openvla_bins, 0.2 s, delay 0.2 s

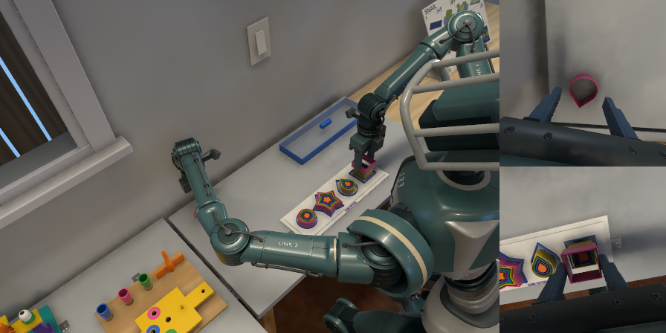R 356 -18 1215, 10 70 71, 75 -52 40, 52. L -144 103 1187, 10 69 71, 54 56 -63, 68. Base. Camera 963, -10 -69 -71

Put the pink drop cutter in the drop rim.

128 131 132 128 128 128 113 130 134 135 128 128 128 157 128 128 128
